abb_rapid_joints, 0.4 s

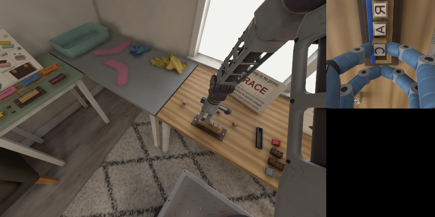R joints -31 47 115 0 18 -149, 661 250 73, 0 0 -100, -100 0 0, 14, tips 18 -16 146, 18 14 146, -18 6 142, -18 -5 142. Torso joints 491. Base. Camera 228 231 691, 47 32 -82, 57 -82 0
MoveAbsJ [-30.6,47.1,115.2,-0.2,17.8,-149.3], vmax, fine, tool0;
g_MoveTo 14.2;
Set_thumb [18.4,-15.8,145.8];
Set_index [18.4,14.4,145.8];
Set_middle [-18.4,6.0,142.3];
Set_ring [-18.4,-4.9,142.1];
Set_torso [491.3];
Set_base [0.0,0.0,0.0];

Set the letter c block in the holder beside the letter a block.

MoveAbsJ [-30.7,47.9,115.3,-0.2,16.8,-149.2], vmax, fine, tool0;
g_MoveTo 0.0;
Set_thumb [18.4,-0.6,139.3];
Set_index [18.4,-8.6,135.5];
Set_middle [-18.4,-7.1,135.6];
Set_ring [-18.4,8.0,135.5];
Set_base [0.0,-0.3,0.0];
